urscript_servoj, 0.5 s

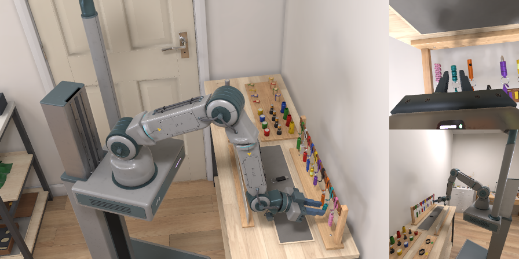R joints -4 57 -5 111 -25 -60 10, 700 76 99, 86 36 -36, -38 92 1, 26. Torso joints 591. Base. Camera 685 -926 1218, -30 73 -62, 94 32 -7
servoj([-0.0627, 1.0016, -0.0864, 1.9407, -0.4447, -1.0478, 0.1768])
rq_move(195)
set_torso([0.591])
set_base([0.000, 0.000, 0.0000])

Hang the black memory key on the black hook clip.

servoj([0.0173, 0.8521, 0.0957, 2.0917, -0.3679, -0.8131, 0.5645])
set_base([0.000, 0.000, 0.0002])
